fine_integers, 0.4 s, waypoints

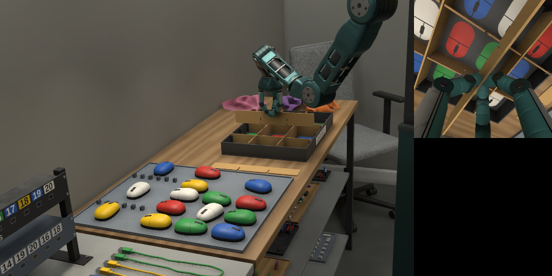R 547 -131 126, 0 -2 -100, -37 93 -2, 0, tips 0 -10 152, 6 4 151, -6 3 151. Base. Camera -669 1366 701, 69 -65 -32, -70 -71 -7
54712,-13145,12585,5972,-30809,329,0,0,-1017,15193,639,369,15064,-560,323,15137,0,0,0

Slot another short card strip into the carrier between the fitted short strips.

55102,-15605,11078,6177,-30699,519,1270,0,1179,13804,-1061,-1231,13664,1140,-1376,13587,-3,0,6
